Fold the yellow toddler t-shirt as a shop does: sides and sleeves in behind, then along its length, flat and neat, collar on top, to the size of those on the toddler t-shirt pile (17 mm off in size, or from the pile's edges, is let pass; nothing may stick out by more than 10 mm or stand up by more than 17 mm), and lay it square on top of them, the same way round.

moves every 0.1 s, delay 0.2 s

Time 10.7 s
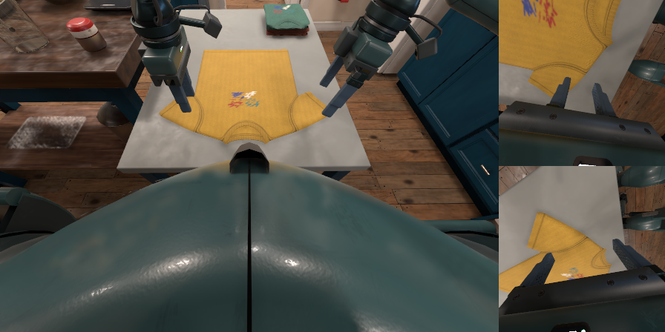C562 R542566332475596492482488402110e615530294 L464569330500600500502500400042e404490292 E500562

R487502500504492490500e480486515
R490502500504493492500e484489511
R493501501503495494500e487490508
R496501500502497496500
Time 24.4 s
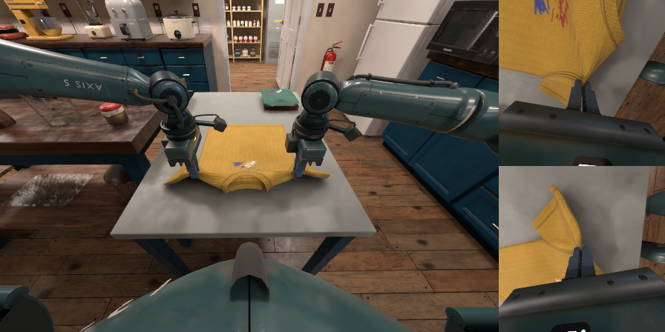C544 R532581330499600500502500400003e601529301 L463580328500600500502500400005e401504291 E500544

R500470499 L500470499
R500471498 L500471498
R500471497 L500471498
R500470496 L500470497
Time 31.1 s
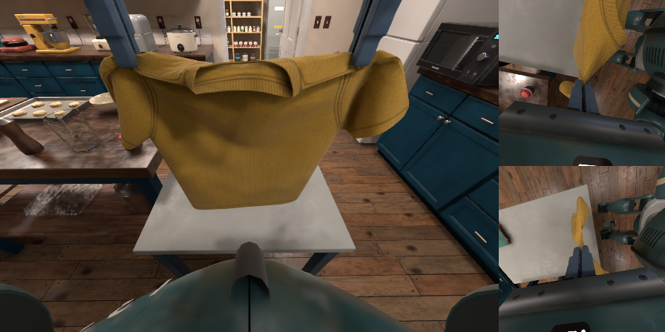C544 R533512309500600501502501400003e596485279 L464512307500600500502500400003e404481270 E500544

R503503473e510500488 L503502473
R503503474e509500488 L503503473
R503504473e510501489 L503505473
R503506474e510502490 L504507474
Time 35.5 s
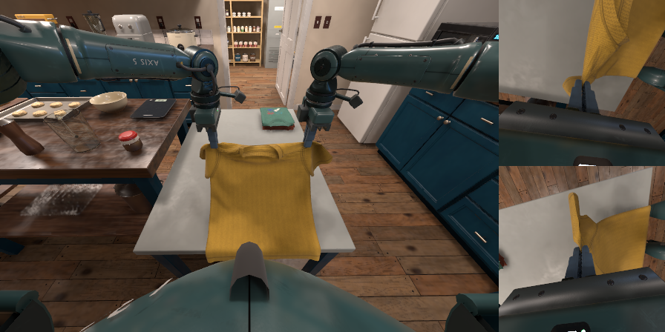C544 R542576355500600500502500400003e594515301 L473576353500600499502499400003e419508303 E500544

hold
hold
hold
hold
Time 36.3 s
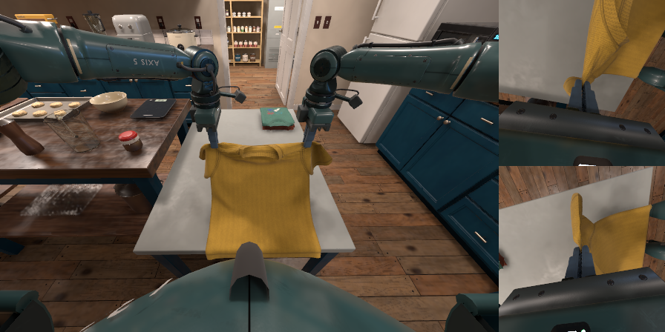C544 R542576355500600500502500400003e594515301 L473576353500600499502499400003e419508303 E500544

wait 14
B504500500
B517500500
B533500500
B545500499
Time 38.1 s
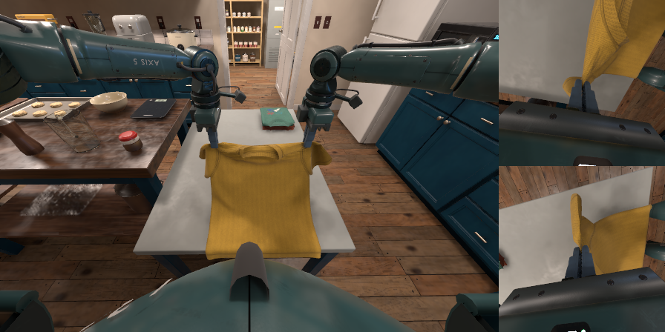C543 R542576355500600500502500400003e594515302 L473576353500600500502500400003e419508303 E500544

B548500499
B542500500
R500499499 B528500500
hold
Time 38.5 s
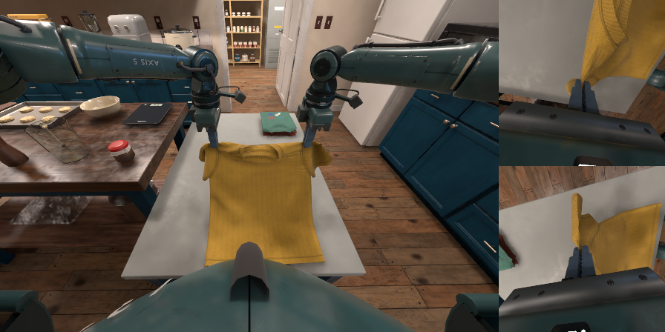C544 R542577355500600500502500400003e594515301 L473577353500600499502499400003e419508303 E500544

hold
B500500500
hold
hold
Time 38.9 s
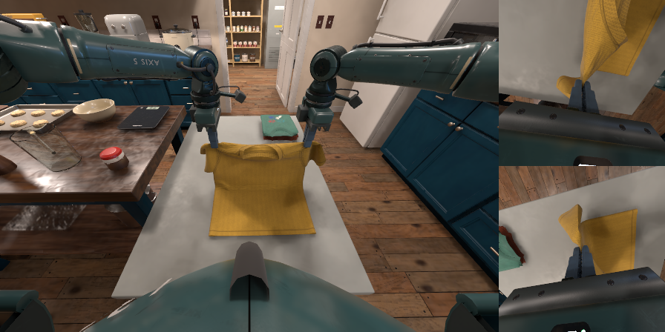C544 R542576355500600500502500400003e594515301 L473576353500600499502499400003e419508303 E500544

hold
hold
hold
hold
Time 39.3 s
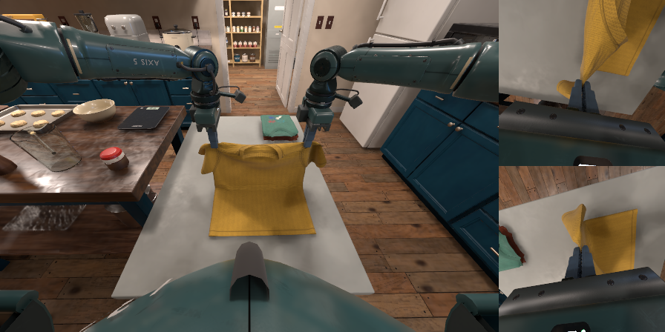C544 R542576355500600500502500400003e594515301 L473576353500600499502499400003e419508303 E500544

hold
hold
hold
hold
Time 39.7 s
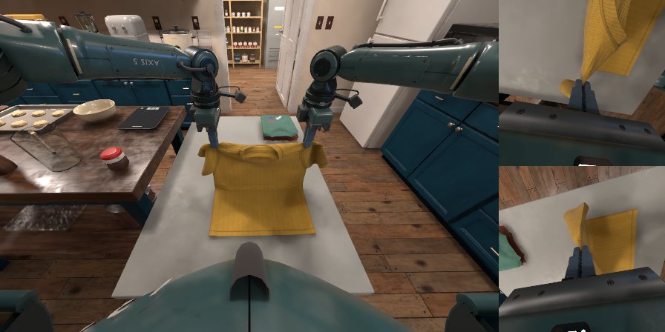C544 R542576355500600500502500400003e594515301 L473576353500600499502499400003e419508303 E500544

hold
R500504502 L500504502
R500508504 L499508504
R499512506 L499512506
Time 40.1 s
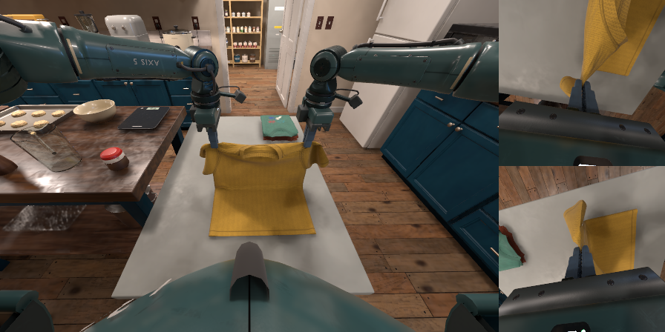C544 R542576355500600500502500400003e594515301 L473576353500600499502499400003e419508303 E500544

R499515508 L499515508
R500517509 L499517509
R500517509 L499517509
R500517508 L500517508
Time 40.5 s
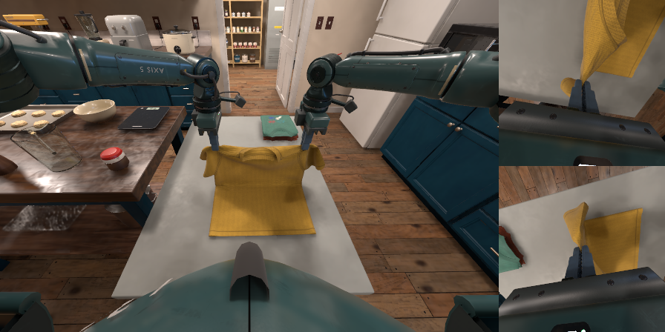C544 R542581357500600500502500400003e593517303 L473581356500600499502499400003e420511305 E500544

R499517509 L499517508
R500517509 L499517509
R500516509 L499516509
R500516509e492506505 L500516509
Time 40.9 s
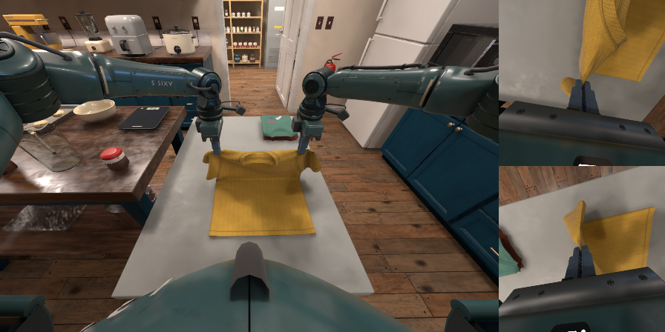C544 R542589361500600500502500400003e590522306 L473589360500600499502499400003e422516307 E500544

R499516509 L499516509
R499516509 L499517510
R500516509 L500517510
R501516509 L500516510
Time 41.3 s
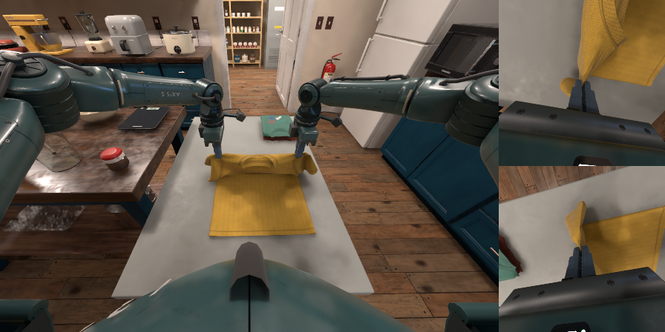C544 R541596365500600500502500400003e587525308 L473596364500600499502499400003e425521309 E500544

R500516510 L499516509
R500516510 L499516509
R500516510 L500516510
R500516510 L500516510
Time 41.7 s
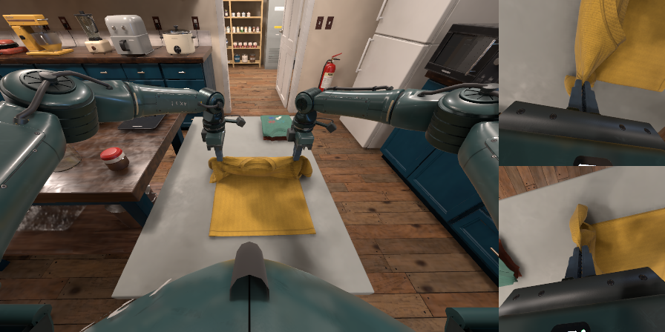C544 R541603369500600500502500400003e583531310 L472603368501600499502499400003e428527311 E500544

R500515510 L500515510
R500512509 L499512509
R500508506 L500509506
R501505503 L500504503
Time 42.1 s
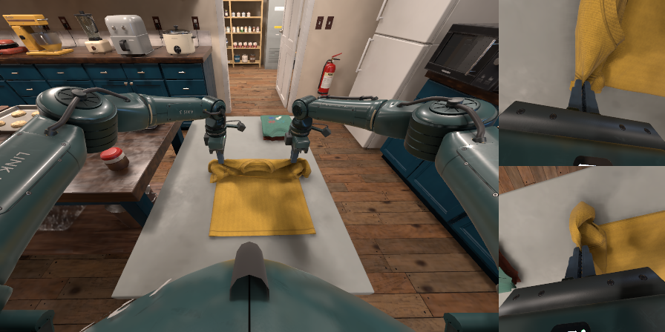C544 R541610374500600500502500400003e579536312 L472610372501600499502499400003e433533312 E500544

hold
hold
hold
hold
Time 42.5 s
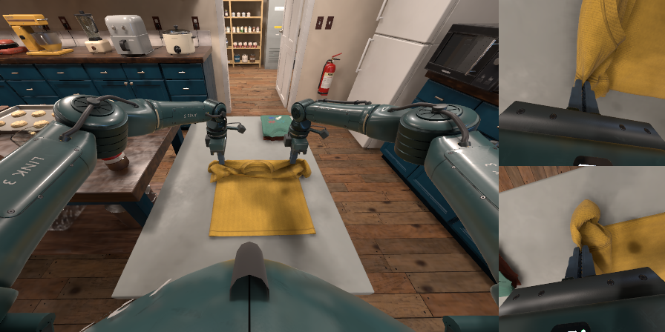C544 R541613376500600500502500400003e577538312 L472613374501600499502499400003e435536313 E500544

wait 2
R500497503501499500500 L500497503501500500500
R500494507503499500500 L500494507503500500500
R500491511506500500500 L500491511506500500500
R501490514508500500500e501490500 L500490515508500501500
R501490517509500500500 L500491517510500501500
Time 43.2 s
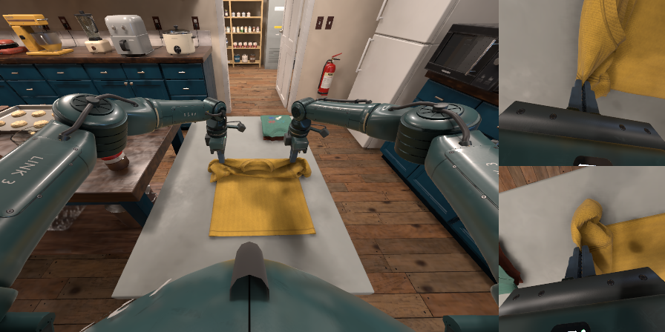C544 R541611377500600502503502400003e577538312 L472611375501600501502501400003e435535313 E500544

R501492519510500500500 L500493519511500500500
R501495520510500500500 L499495520510500500500
R501498520510500500500 L500497520510500500500
R501501519510500499500 L501501520510500500500
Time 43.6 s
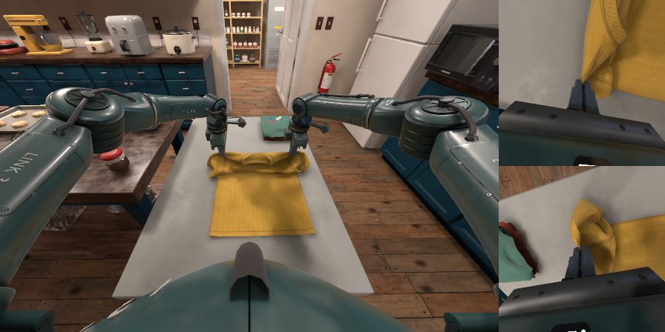C544 R541608384499599515502515401003e577535312 L472608382500599515502515401003e435533312 E500544

R501503519509500499500 L500504519509500500500
R501505518508500500500 L500506518508500501500
R501508517507500500500 L500508517507500501500
R501510516507500500500 L500510516507500500500
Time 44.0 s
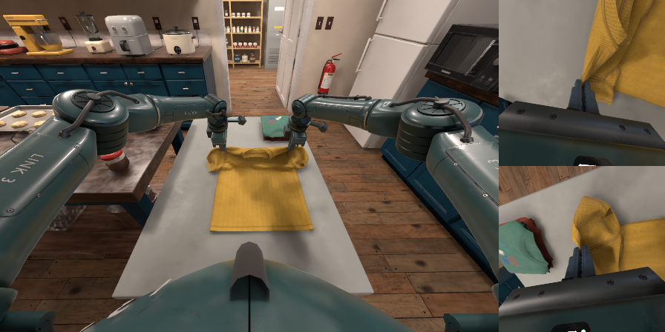C544 R542608393500596529502529404003e576536312 L472608391500596529502529404003e436534313 E500544

R500511515506500500500 L499511515507500500500
R500512514506500500500 L500512514506500500500
R500511513506499500500 L501511513505500500500
R500510510504500500500 L500510510504500500500
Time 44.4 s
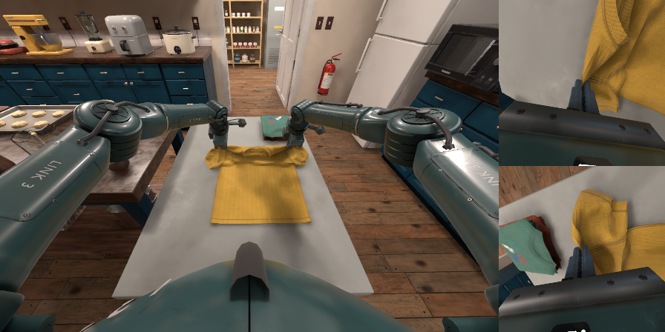C544 R542612399499593538502538407003e572541313 L472612398499592538502538408003e440539313 E500544

R500507507503500500500 L500507507503500500500
R500504503 L500503504
hold
L500500500
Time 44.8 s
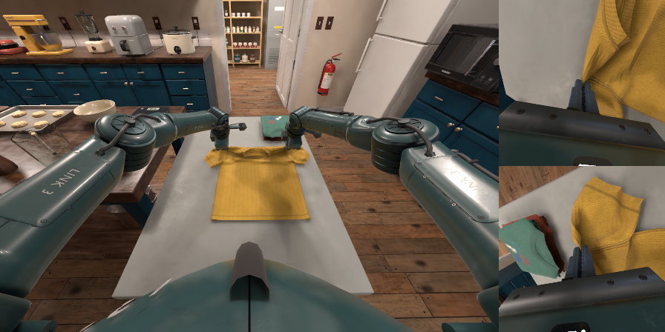C544 R542616404499590543502543410003e569545313 L472616402499590543502543410003e444544313 E500544

hold
hold
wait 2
R501503499497500500500 L500504498497500501500
R500507496493500500500 L500507496494500501500
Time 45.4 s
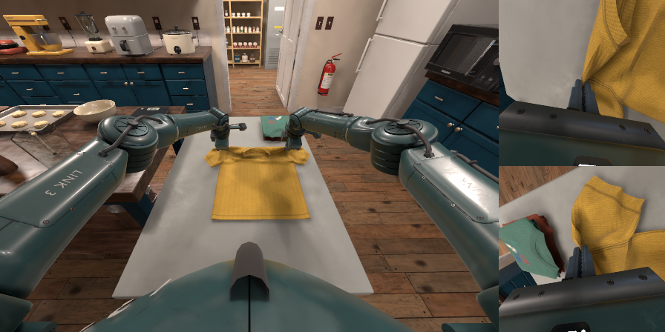C544 R542617404499590544502544410003e569546313 L472617403499590544502544410003e444545313 E500544

L500506497495500500500
hold
R501500500
hold
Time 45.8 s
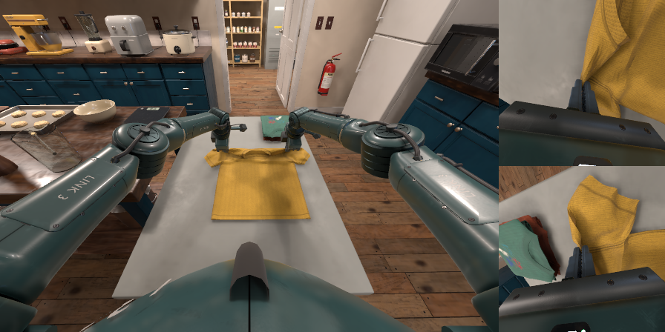C544 R542619403499592538502538408003e565548313 L472619401499593538502538407003e449548312 E500544

hold
hold
R500500500499501500510 L500500500500500500510
R500500500499501500504 L500500500500500500503
R500500501500500500505 L500500501500500500505
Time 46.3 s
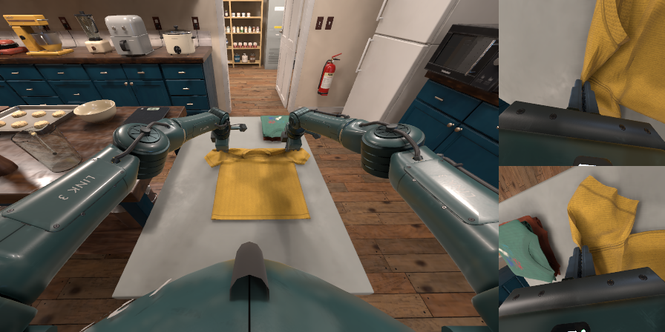C544 R542619403499592538502538408003e565548313 L473619402499593538502538407003e449548312 E500544

hold
R499499501500500500515 L500499501500500500513
R499498501
R500493500500500500507 L500493500500500500508
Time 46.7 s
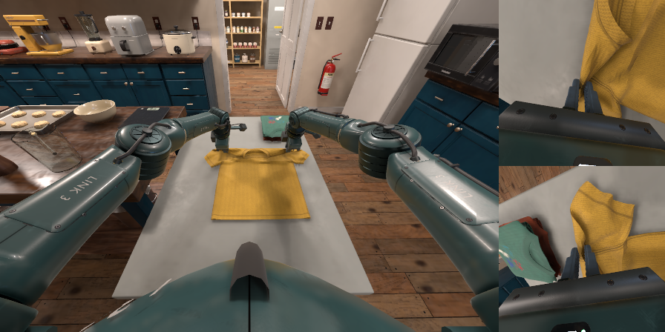C544 R542619403499593538502538407016e564548313 L472618402499593538502538407016e450549312 E500544

R501483499 L500484499
R501474498499500500505 L499474498498500500505
R501470495495500500500 L499470495494500500500
R502469491491500500503 L498469491492500500500
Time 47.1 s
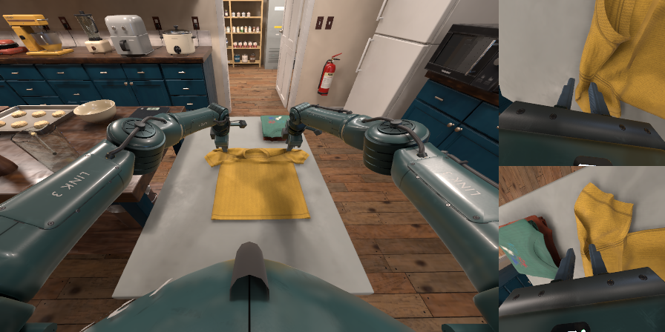C544 R542613403499593538502538407031e566546314 L472614402499593537502537407031e448546312 E500544

R504470486490500500500e498480501 L497470486490500500500e497488501
R506472482490500500500 L494471482490499500505
R507472481490500499500 L493472480490499500500e488475499
R507472480491501500504 L493471480491500500500e487472498
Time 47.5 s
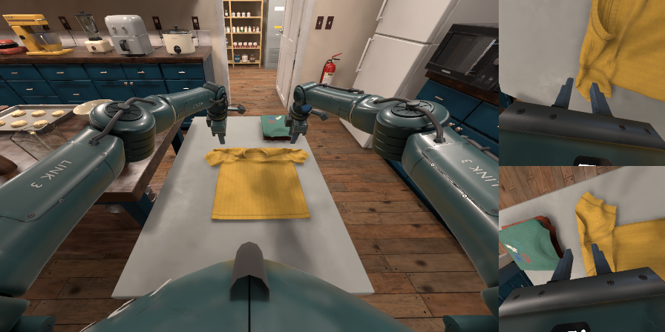C544 R543599399499597526502526403035e567537314 L472599397500597525502525403036e447538313 E500544

R507473479492501500500 L493473480492500500500e486475497
R506477482493500500500 L495477482493500499500e486482497
R505482486495500500500 L496482486494500500500
R503489491496500500500 L497489491496500500503
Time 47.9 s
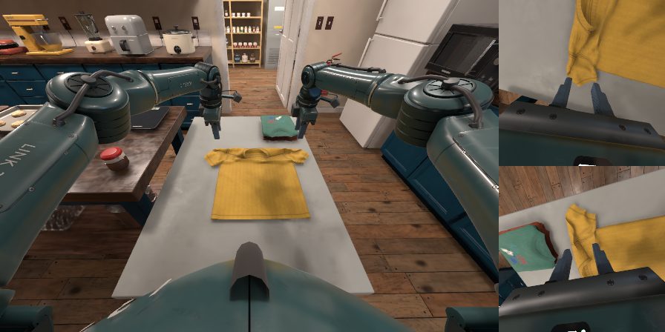C544 R546589391500599515502515401039e572529313 L469589389499599515502515401037e440528312 E500544

R502495496 L499495496
R500499500
hold
hold
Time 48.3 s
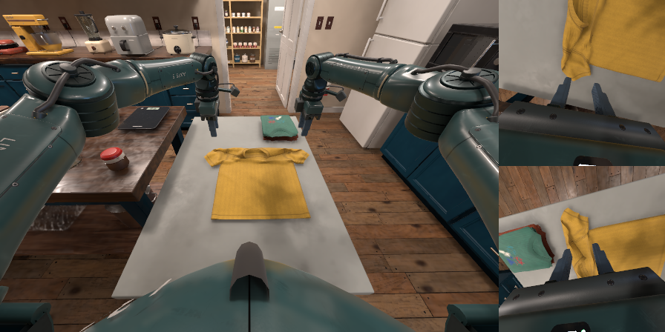C544 R548584387500600509502509400039e574526312 L468584385500600509502509400040e437524312 E500544

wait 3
B500499500
B499498501
B498497501
B498496501
